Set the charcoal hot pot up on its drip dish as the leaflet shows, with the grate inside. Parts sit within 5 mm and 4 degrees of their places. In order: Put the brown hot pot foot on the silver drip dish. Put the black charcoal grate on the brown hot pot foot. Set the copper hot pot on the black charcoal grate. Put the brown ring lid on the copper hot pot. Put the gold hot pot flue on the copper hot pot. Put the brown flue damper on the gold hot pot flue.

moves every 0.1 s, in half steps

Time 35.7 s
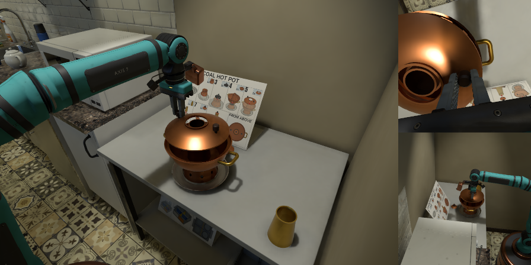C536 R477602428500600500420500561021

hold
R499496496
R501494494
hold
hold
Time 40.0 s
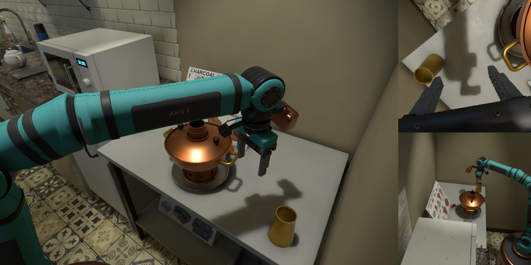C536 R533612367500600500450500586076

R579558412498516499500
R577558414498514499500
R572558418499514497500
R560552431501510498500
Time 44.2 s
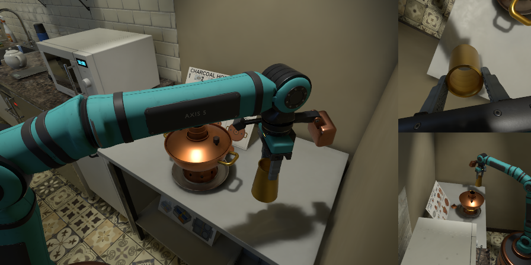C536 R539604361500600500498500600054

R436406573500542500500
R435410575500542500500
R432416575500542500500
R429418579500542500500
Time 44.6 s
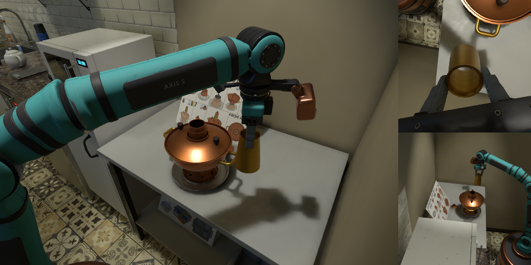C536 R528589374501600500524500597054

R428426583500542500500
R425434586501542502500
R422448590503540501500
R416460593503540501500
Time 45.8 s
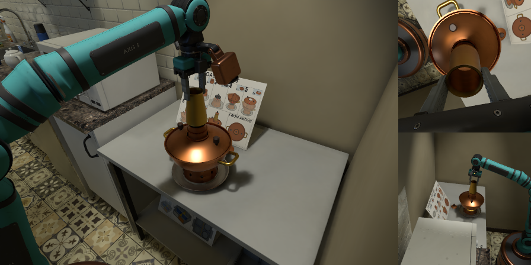C536 R493578415500600500573500568054

hold
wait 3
R500498497
hold
hold
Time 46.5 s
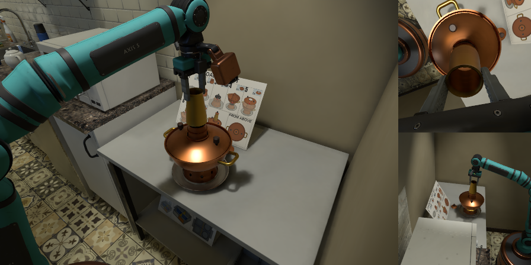C536 R493578415500600499573500568054

R500496497
hold
hold
hold
R497512500
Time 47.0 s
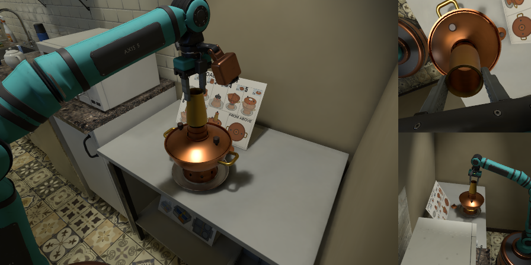C536 R493578415500600499573500568054

R497526500
R497532500
R497528497
R497518497
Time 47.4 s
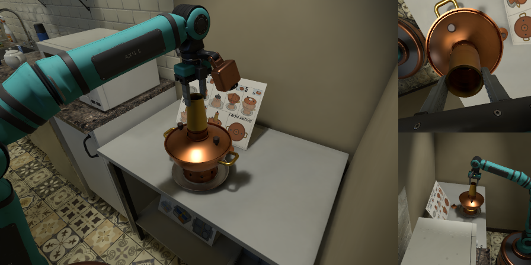C536 R493583415500600499573500568054

R497514497
hold
hold
hold
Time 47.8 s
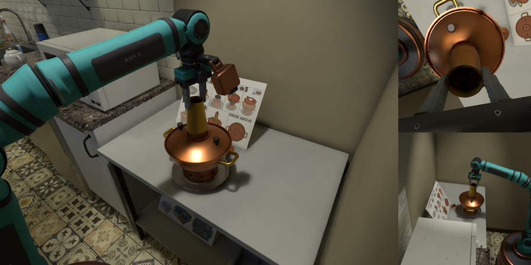C536 R493586415500600499573500568054

R499498499500500500521
hold
hold
hold
R499492499
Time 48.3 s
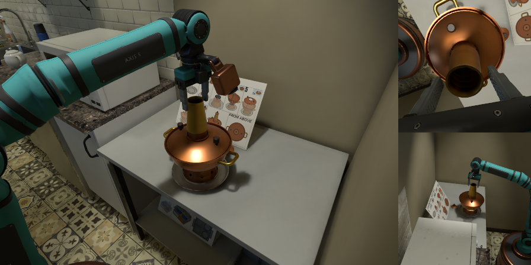C536 R493586415500600499573500568075

R499478499
R499458499
R499440499
R497438500
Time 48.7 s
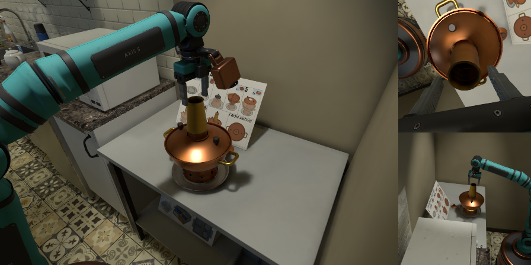C536 R493581415500600499573500568075

R497446500
R499464499
R499480499
hold
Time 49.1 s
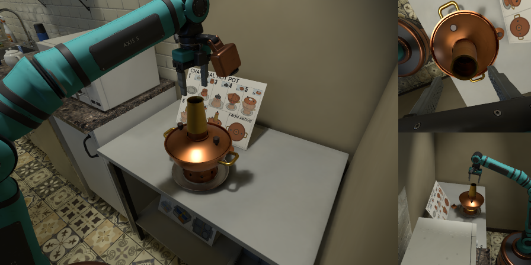C536 R493572415500600499573500568075

hold
hold
B500499500
B502492500
B505479500
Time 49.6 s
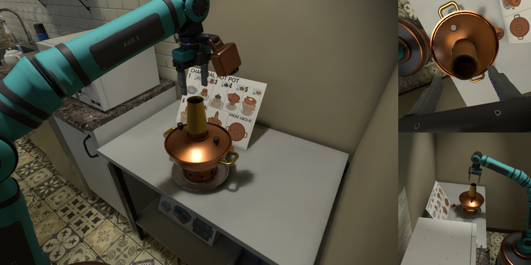C536 R493572415500600499573500568075

B508464500
B510451500
B512443500
B513439500
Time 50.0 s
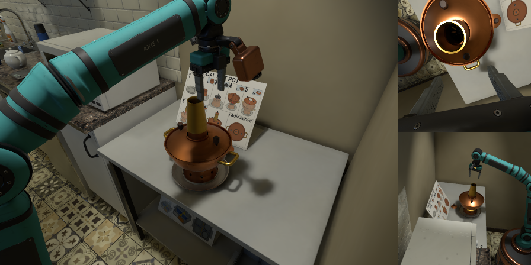C536 R508572404500600499573500568075

B513440499
B512445499
B510455500
B507468500
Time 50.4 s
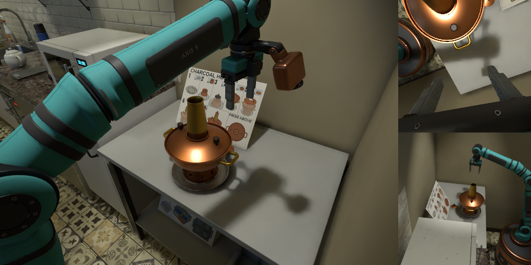C536 R525572391500600500573500568075

B503484500
hold
hold
R499498499
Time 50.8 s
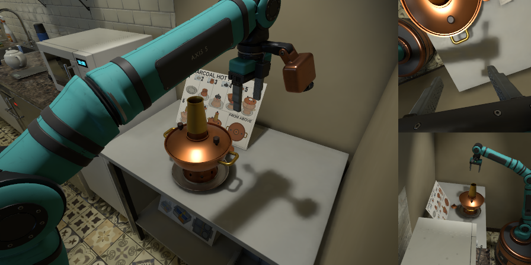C536 R529572388500600499573500568075

hold
hold
hold
R492506512501498501470
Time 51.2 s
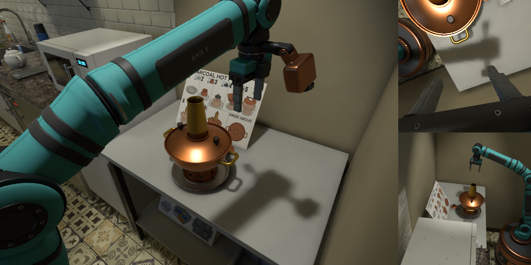C536 R529572388500600499573500568075

R485518527502496504500
R482544552504490507500
R486566567507486510500
R493586579507484513500
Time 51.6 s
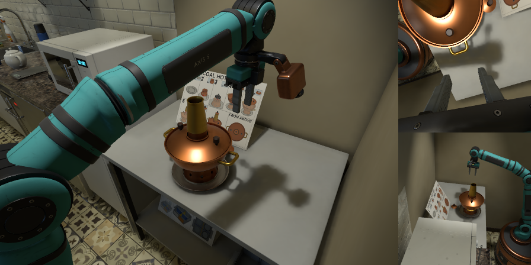C536 R527581397495600502569502573045

R501594583510482516500
R512596585509480516500
R520594584512478516500
R525590584512478516500
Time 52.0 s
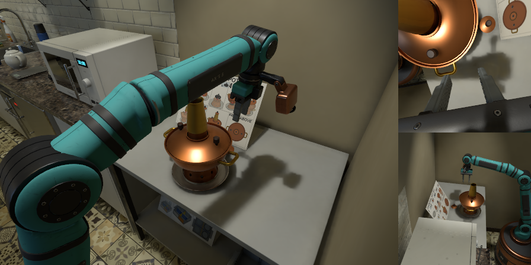C536 R529599413485599506559504581045

R530590584512476518500
R533588583512476519500
R532590583512476521500
R526592582513478520500
